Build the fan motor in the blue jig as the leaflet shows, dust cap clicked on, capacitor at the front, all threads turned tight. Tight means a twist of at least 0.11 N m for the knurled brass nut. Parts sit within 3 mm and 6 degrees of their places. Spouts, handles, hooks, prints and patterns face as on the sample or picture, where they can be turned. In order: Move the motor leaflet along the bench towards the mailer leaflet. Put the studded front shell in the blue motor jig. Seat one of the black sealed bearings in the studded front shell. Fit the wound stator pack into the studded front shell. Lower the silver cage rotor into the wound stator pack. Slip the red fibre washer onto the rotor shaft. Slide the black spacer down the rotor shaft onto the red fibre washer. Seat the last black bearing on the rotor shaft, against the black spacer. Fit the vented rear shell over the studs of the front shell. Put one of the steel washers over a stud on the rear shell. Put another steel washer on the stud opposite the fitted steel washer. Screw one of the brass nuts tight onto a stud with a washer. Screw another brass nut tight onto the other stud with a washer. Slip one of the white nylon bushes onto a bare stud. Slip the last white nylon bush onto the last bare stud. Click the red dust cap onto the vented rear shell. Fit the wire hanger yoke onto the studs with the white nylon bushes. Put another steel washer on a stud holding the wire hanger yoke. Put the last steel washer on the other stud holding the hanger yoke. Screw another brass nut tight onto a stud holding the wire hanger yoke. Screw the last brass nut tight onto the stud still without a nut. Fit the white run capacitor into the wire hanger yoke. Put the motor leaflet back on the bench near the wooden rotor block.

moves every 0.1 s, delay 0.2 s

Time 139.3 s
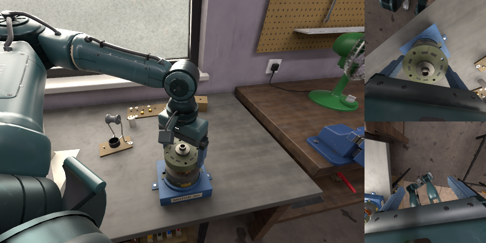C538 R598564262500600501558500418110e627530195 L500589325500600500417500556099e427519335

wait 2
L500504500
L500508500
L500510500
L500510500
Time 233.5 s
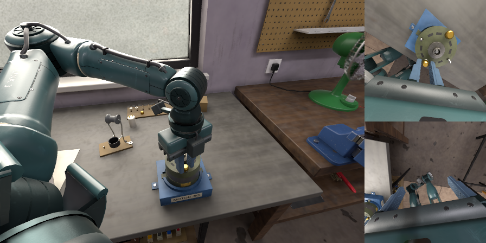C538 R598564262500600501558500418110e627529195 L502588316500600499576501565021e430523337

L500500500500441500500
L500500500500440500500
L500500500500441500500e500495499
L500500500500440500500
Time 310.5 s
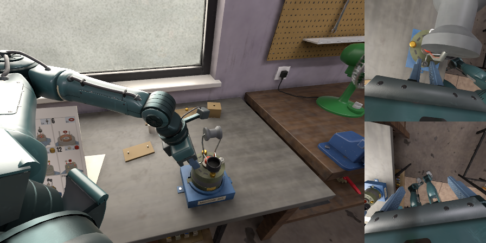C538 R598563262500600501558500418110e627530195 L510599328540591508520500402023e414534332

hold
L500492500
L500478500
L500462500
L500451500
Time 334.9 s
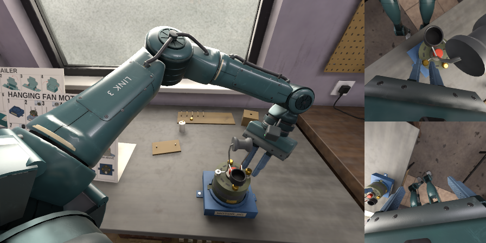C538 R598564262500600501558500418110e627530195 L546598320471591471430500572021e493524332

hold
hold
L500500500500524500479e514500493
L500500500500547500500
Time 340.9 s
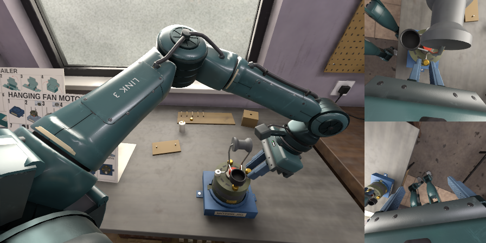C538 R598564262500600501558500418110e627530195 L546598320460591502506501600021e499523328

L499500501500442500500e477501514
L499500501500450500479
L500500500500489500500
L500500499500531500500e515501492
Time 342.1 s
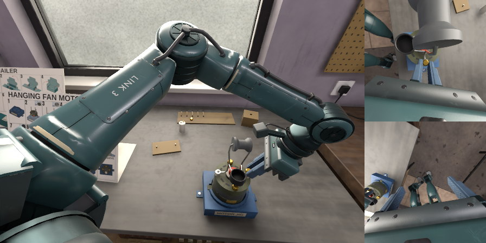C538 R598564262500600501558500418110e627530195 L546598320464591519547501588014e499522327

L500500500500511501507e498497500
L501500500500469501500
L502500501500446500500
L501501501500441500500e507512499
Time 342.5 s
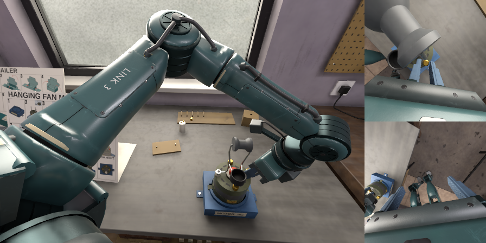C538 R598564262500600501558500418110e627530195 L546598320474591531578500563021e496518328

L499501501500441500500
L499500501500442500500e496509506
L499500501500443500500
L500500501500443499500e483504512
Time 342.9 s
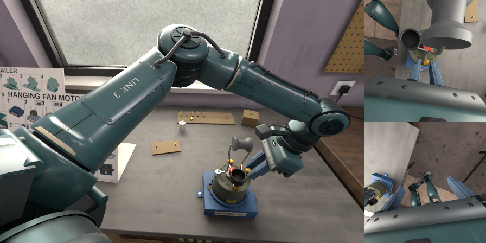C538 R598564262500600501558500418110e627530195 L546598320459591502505500600021e499523328

L499500501500443499500
L500499502500445500500e473498514
L500500501500465500500
L500500500500487500500
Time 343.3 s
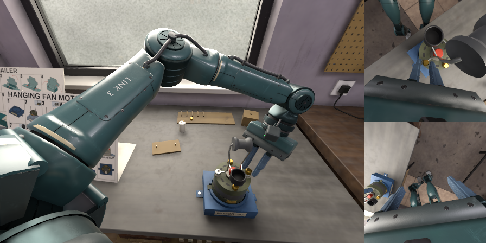C538 R598564262500600501558500418110e627530195 L546598320471591471430500572021e492525332

L500500499500498500500
hold
hold
L500500500500524500479
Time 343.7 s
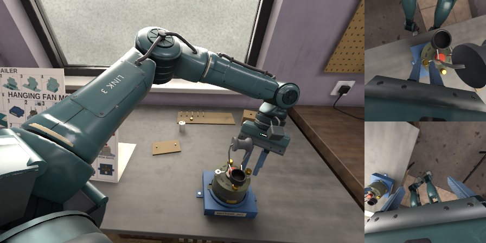C538 R598564262500600501558500418110e627530195 L546598321478591466417500555021e487525335

L501500499500547500500e525501487
L501500498500557501500
L500501499500558500500e521496486
L500501499500559500500
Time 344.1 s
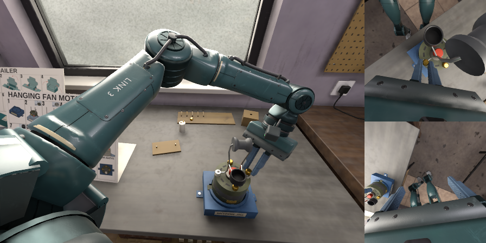C538 R598564262500600501558500418110e627530195 L546598320466591478446500584015e492525332

L500501499500559500500
L499501499500558500500e501489496
L499501499500558500500
L499501499500558500500e491486501
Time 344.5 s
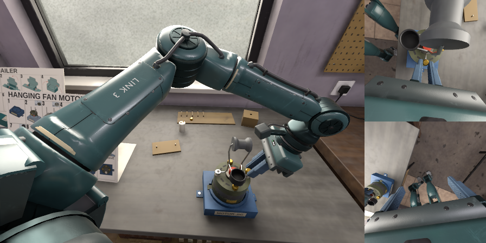C538 R598564262500600501558500418110e627530195 L546598320461591511528501596014e498523328

L499500499500550501510
L500500500500511501507
L501500501499468500500
L501501501499446500500e511511497
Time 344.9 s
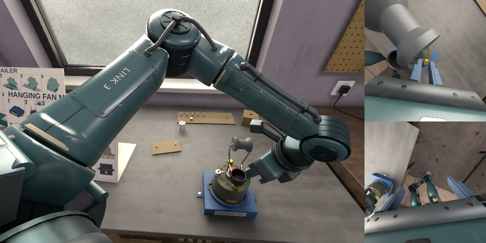C538 R598564262500600501558500418110e627530195 L546598320478591534585501553022e496518328

L501500501500441500500
L500500501500442500500
L500500501500443500500e496511506
L499500501500442500500
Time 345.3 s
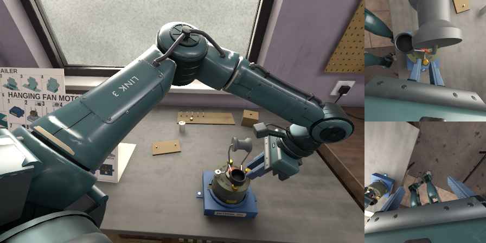C538 R598564262500600501558500418110e627530195 L547598320461591510527501596021e499522327

L500500501500442500500e484503511
L499500501500442500500
L500499501501450500479
L500500500500488500500e494499503
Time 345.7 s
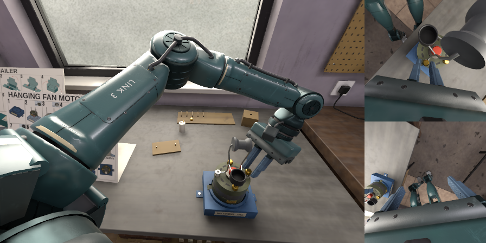C538 R598564262500600501558500418110e627530195 L546598320466591477446501584021e495526331

L501500500500531500500
L501500499501554500500e524499486
L501500499500559500500
L500500498500559500500e515492488
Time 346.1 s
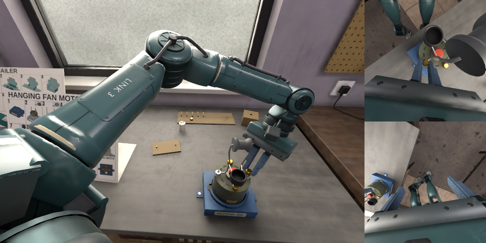C538 R598565262500600501558500418110e627530195 L546599321466591478446500584015e492526332

L500500498500559500500
L500500499500558500500
L500500499500558500500e496489499
L499500499500558500500
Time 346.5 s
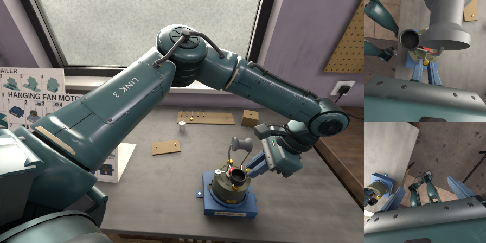C538 R598564262500600501558500418110e627530195 L546598320461591511528500596014e498523328

L499500499500549501510e489488503
L500500500500511501507
L500500500499468500500
L501501501499446500500e511512497
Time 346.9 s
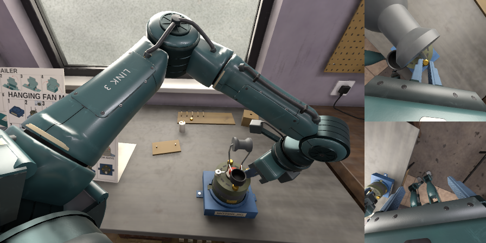C538 R598564262500600501558500418110e627530195 L546598320478591534585500553019e495518328

L501501501500442500500
L500500501500442500500e503510501
L500500500500443500500
L500499502500442500500
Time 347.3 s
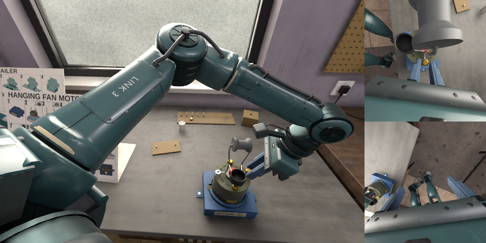C538 R598565262500600501558500418110e627530195 L546599320461592511527500596021e498522328

L500500501500442500500e483505512
L499500501500442500500
L499499501500450500479e476498513
L499500500500488500500
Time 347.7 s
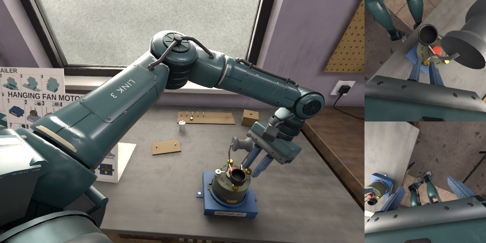C538 R598564262500600501558500418110e627530195 L546598320466591478446500584021e495526331

L500500500500531500500e515498491
L501501499500554500500
L501501498500559500500
L500501498500559500500e514494489
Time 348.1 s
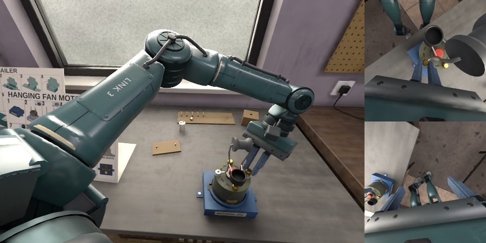C538 R598564262500600501558500418110e627530195 L546598321466591478446501584014e492525333

L500501499500560500500
L500501499500560500500e503487494
L500501499500559500500
L499501499500559501500
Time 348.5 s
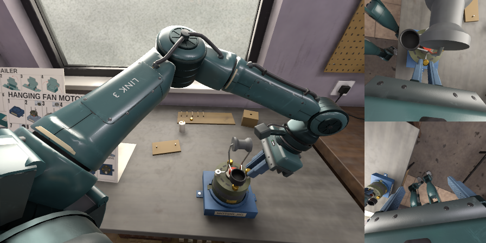C538 R598564262500600501558500418110e627530195 L546598320461592510527501596014e498523328

L499501499500550501510
L500501500500512500507e497497501
L501500501500469500500
L501499501500446500500
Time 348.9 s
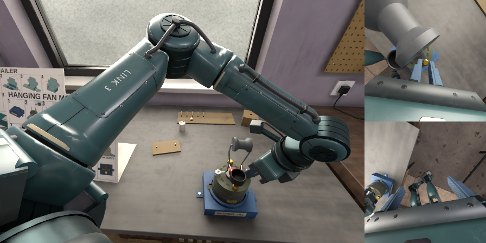C538 R598564262500600501558500418110e627530195 L546599320478591534585501553022e495519329

L501500500499441500500e507512499
L500500501500441500500
L500500501500442500500e497509505
L499500501500442500500
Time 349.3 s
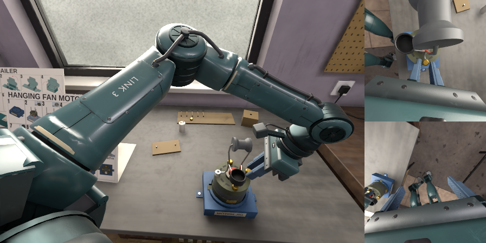C538 R598564262500600501558500418110e627530195 L547598320461592510527501596021e498522328

L499500502500443500500e483505512
L499500501500442500500
L500500501500450500479e476497512
L500500500500489500500
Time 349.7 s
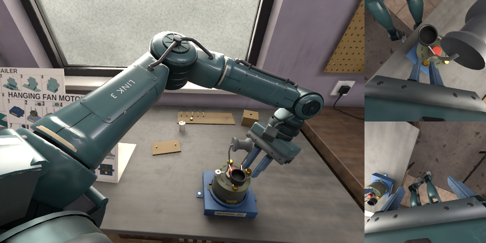C538 R598564262500600501558500418110e627530195 L546598321466591478446500584021e495526331

L501500500500531500500
L501500499500554500500e523501487
L501500499500559500500
L500500498500559500500e514491488
